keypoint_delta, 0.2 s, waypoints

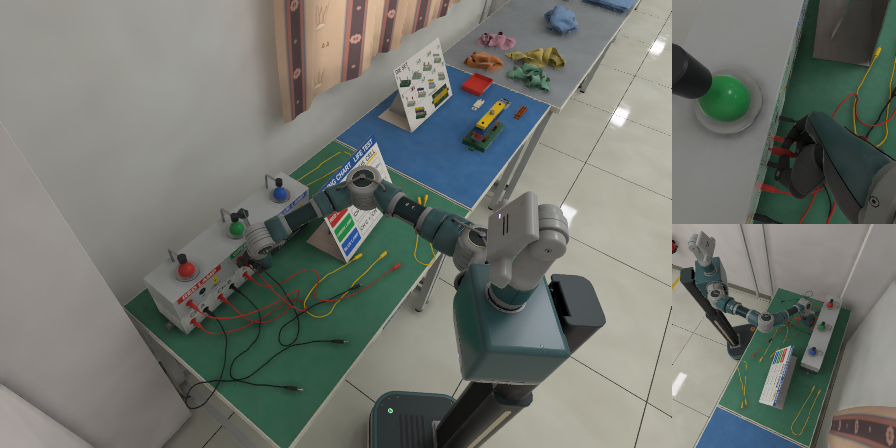R -236 1124 781, -64 76 -11, 58 57 58, 0, tips 16 35 106, 19 55 108, 7 45 63, -10 43 56, -22 42 51. Base. Camera 1249, 4 76 65, 100 -5 0

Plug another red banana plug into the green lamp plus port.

R495499505503503504497497499t503519489i504480485m500500501r500500500l501499501 B500500500
